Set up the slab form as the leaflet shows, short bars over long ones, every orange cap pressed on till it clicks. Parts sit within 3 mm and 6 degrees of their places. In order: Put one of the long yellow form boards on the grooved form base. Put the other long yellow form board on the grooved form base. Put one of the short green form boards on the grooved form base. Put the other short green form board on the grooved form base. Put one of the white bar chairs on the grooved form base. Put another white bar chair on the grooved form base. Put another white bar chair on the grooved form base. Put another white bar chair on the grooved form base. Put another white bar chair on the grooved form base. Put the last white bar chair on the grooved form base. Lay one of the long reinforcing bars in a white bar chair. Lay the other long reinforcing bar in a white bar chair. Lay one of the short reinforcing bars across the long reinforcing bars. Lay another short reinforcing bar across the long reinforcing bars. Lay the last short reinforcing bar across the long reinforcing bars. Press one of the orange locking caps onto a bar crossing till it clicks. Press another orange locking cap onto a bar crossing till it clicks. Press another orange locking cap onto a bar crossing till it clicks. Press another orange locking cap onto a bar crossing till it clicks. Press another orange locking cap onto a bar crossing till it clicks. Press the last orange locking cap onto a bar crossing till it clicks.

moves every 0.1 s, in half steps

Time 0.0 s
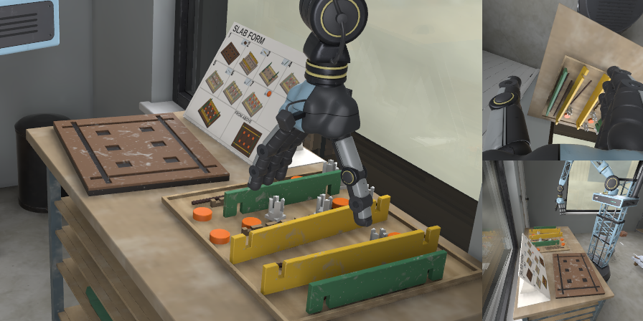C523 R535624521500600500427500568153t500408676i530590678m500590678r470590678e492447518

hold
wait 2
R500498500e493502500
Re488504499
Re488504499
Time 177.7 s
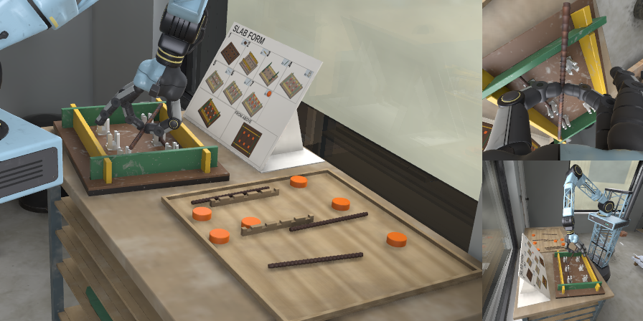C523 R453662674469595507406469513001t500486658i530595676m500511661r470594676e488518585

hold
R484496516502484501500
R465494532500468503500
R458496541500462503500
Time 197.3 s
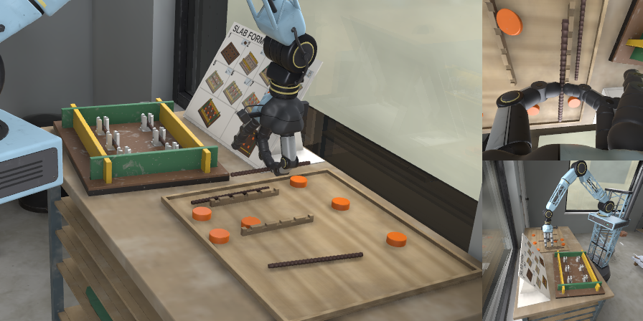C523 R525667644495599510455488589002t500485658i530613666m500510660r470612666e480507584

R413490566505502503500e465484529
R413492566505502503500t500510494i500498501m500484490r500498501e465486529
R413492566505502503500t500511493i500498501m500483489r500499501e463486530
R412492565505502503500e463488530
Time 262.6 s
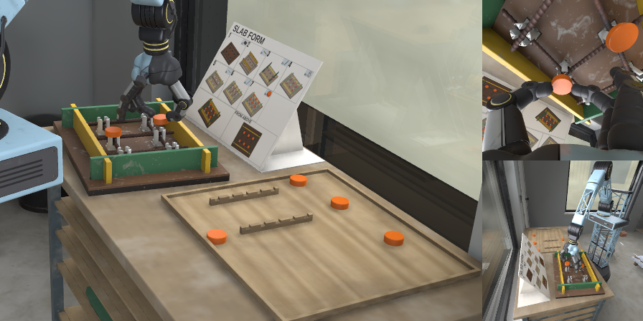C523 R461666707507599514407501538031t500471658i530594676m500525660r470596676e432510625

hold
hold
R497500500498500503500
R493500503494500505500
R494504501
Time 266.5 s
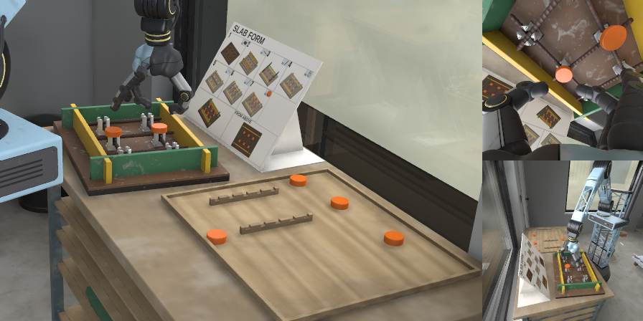C523 R461659706504599512407500538047t500463658i530612667m500534660r470612667e434506621

R575486453i500511491r500512491
R590510444500500503500i500506495r500508493
R589514441i500502498
R586512441e553502471
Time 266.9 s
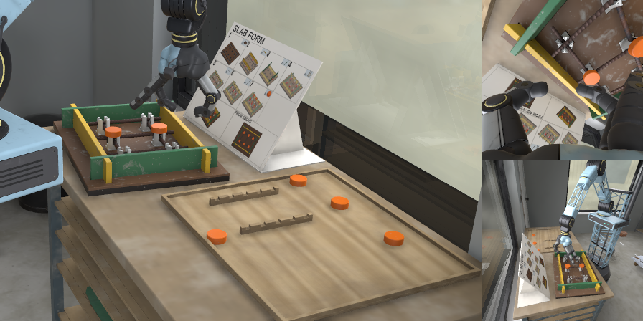C523 R479658695503599512407499538048t500463658i530620661m500534660r470623658e446504614

R588514442i500505496
R588514442
R589514441502500501500i500503497r500501500
R588514442
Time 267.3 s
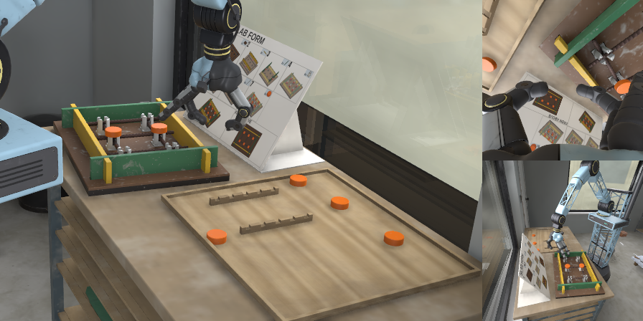C523 R498661683503599512407498538048t500463658i530624657m500534660r470625657e458506607

R587514444
R587514444
R585514443502502501500
R586514441
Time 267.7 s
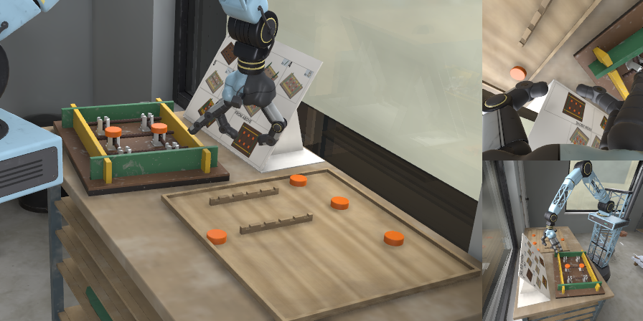C523 R516664671502599513407497538048t500463658i530625657m500534660r470625657e471509598

R589514441e550518464
R587514444
R587512444
R586514441503500500500
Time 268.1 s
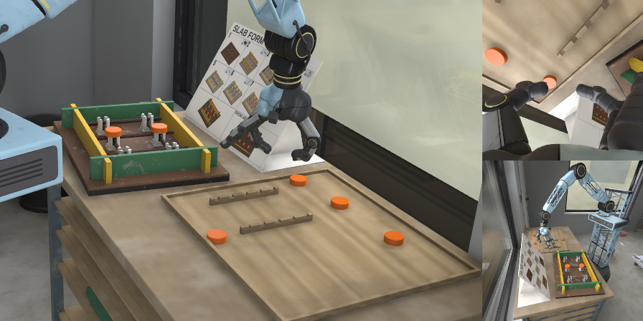C523 R536668658502599513408497538048t500463658i530625657m500534660r470625657e482513590

R588512442
R586514441
R585514443
R580512447
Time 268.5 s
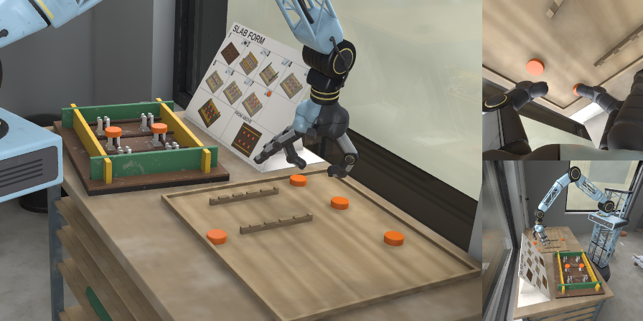C523 R554670646502599515408496538048t500463658i530625657m500534660r470625657e493520580

R571510452502500501500e534530470
R552508466e522522479
R533506477e515516486
R518502488e507506490
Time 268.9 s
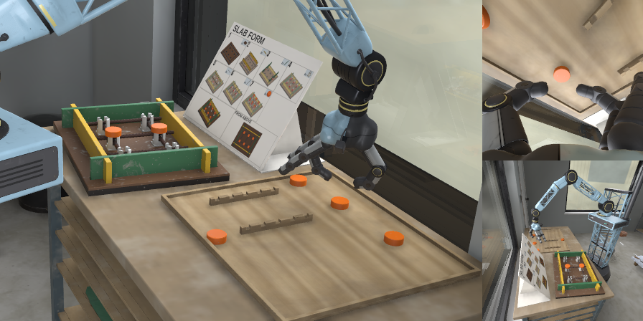C523 R566672638501599515408495538048t500463658i530625657m500534660r470625657e499525575

hold
R500500500
hold
hold
hold
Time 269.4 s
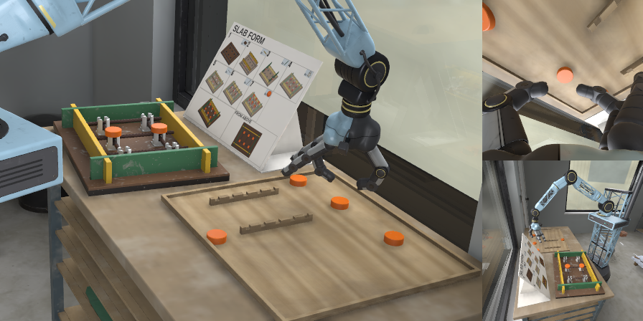C523 R567672638501599515408495538048t500463658i530625657m500534660r470625657e499525574

R497516508
R492534514500502500500
R491544516
R493540513
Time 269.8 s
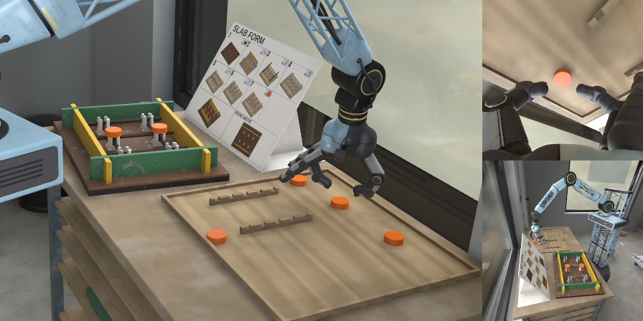C523 R566678640501599515408495539048t500463658i530625657m500534660r470625657e500529577

R497536505501500498500
R499530502
R500518500
hold
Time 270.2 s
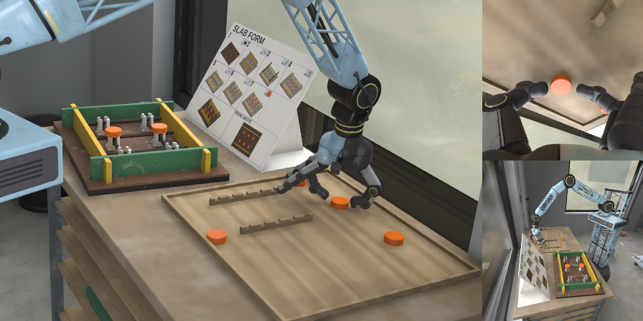C523 R566685641502599515408496539048t500463658i530625657m500534660r470625657e502533578

hold
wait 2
Rt500502500m500498500
Rt500505500m500495500
hold
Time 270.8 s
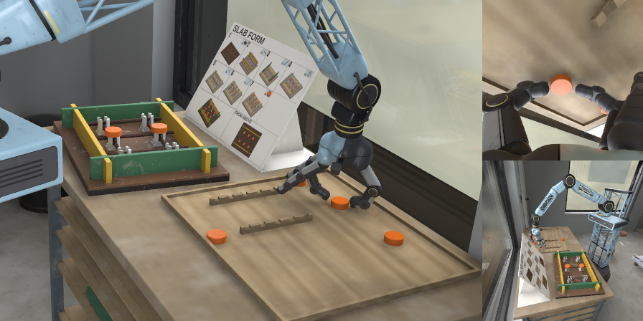C523 R566685641502599516408496539043t500465658i530625657m500531660r470625657e502533578

Rm500495500
Rt500504500m500495500
Rt500505500m500495500
Rt500505500m500495500
Rt500502499i500499501m500495498r500499501
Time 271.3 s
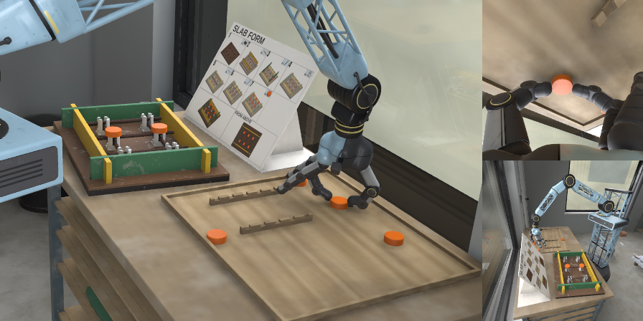C523 R566685641502599516408496539034t500470658i530625657m500527660r470625657e502533578

Ri500497503r500497502
Rt500503498i500495504m500494497
Rm500495498r500497503
Rm500495499r500497503
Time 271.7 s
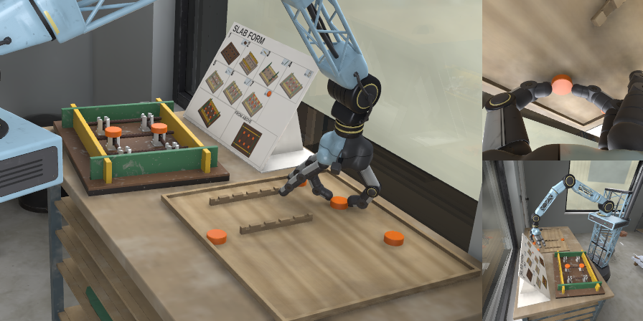C523 R566685641502599516408496539033t500470658i530620661m500526659r470622659e502533578

Ri500498501
R500496500
R500478500i500499501r500500499
R500456500
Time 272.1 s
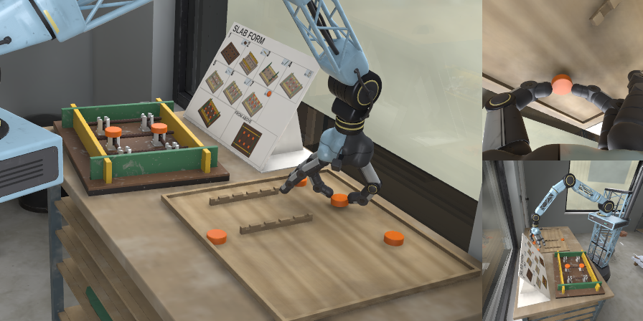C523 R566682641502599516408496539032t500470657i530618662m500526660r470618662e501532578

R497434500t500504499i500499501m500494498r500499501
R490422503m500493497r500498502
R461432516498500499500t500505499i500498502m500492497r500497503
R428452532i500498502m500491496
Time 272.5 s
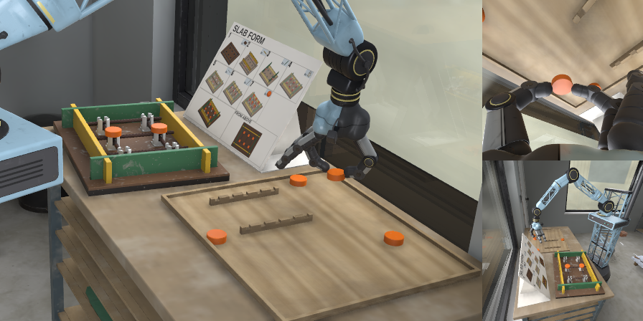C523 R560667643503599516408497539032t500470658i530617663m500526660r470617663e495521576

R406474546t500506498i500498502m500490496e446450538
R400488547
R397494547t500507498i500498501m500488495r500501499
R397494547498500499500
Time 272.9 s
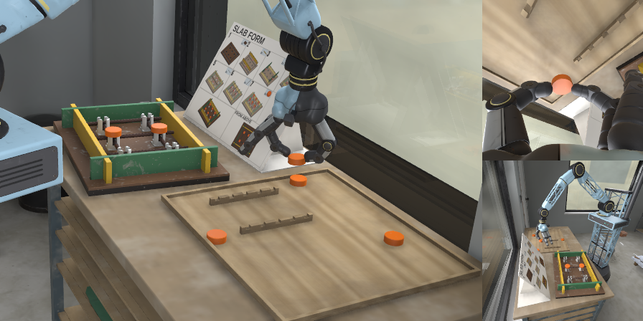C523 R538664653503599515408497539032t500471658i530614665m500526660r470617664e484511584

R397492547t500508497i500499501m500486494r500499500
R397492547i500498501r500498502
R397494544t500509496m500485493r500496503
R399494545498498499500m500484492
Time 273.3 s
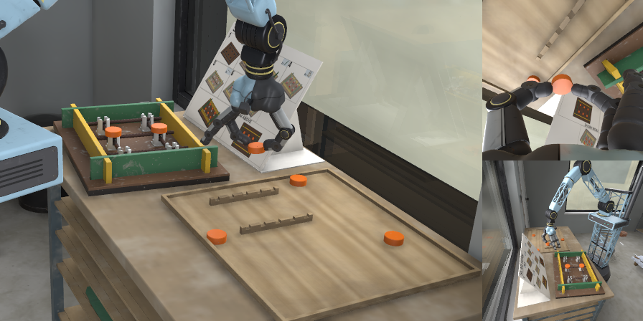C523 R516663663504599514408498539032t500471658i530612667m500525661r470614666e472504592

R397492547t500510496i500499501m500483492r500501499e433478546
R397492547e431480544
R397492544t500511495i500498502m500482491r500506495
R399492545
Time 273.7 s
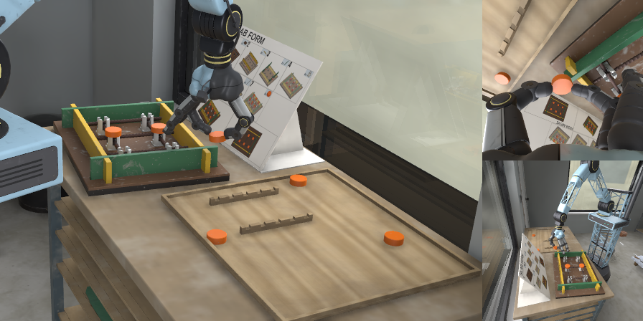C523 R494661672505599514408499538032t500471658i530611668m500525661r470612667e457500601

R397492547498500499500t500512495i500498501m500480490
R399496545
R409506541t500513494m500479489r500504497
R427518534i500498501m500478488
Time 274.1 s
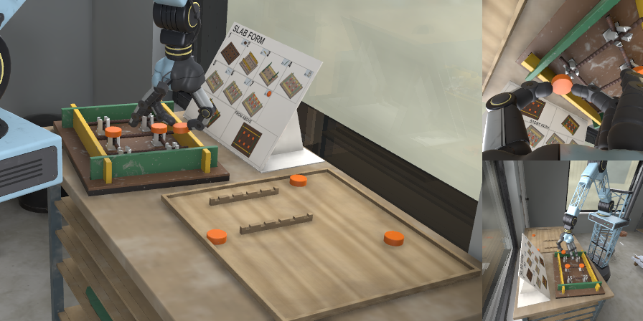C523 R473661682505599513408500539032t500471658i530609669m500525661r470610669e443498609

R457530519
R483532507t500514493i500498501m500477487
R499522502
Rt500515493i500498501m500475487r500503498
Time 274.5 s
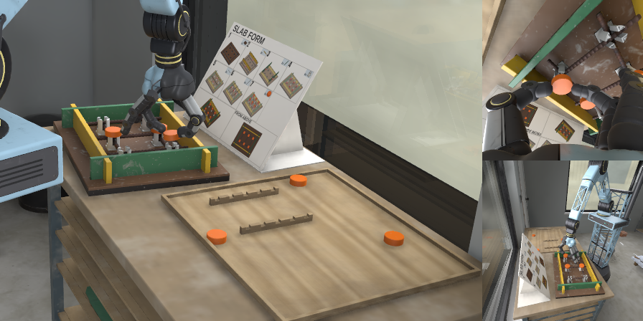C523 R470667683505599513408500538032t500471658i530607670m500525660r470611668e441502614

R500500500
Rt500516492i500498502m500474485r500502498
hold
Rt500517492i500497502m500473484
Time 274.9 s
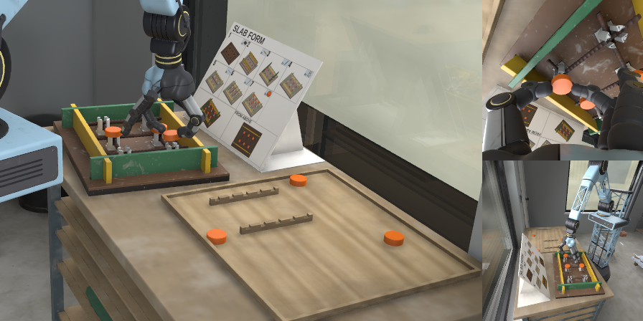C523 R469667684505599513408500538032t500471658i530605672m500525661r470612667e441502614

Ri500498501m500472483r500495503
Rt500518491r500493504
R501502498i500499500m500471483r500493505
R501504498497500500500t500519491i500498501m500470482r500494504
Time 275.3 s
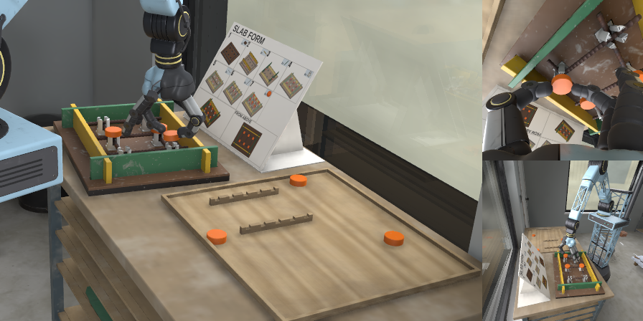C523 R470667683505599513408500538031t500471658i530602673m500525661r470606671e441502614

R501508498496500502500
R503510500498500503500t500520490i500498501m500469481r500498501
R501512498
R501510498t500520489i500497501m500468479r500499500
